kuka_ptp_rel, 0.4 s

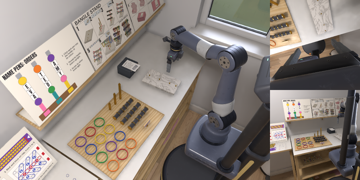R joints 23 17 81 0 82 -23, 434 -160 1099, 0 0 -100, 0 -100 0, 110. Torso joints 488. Base. Camera 90 815 2078, 34 -54 -77, -85 -53 0

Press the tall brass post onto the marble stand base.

PTP_REL {A1 -5.94, A2 4.52, A3 -3.38, A4 0.15, A5 -1.21, A6 5.92}
GRIP(70.0)
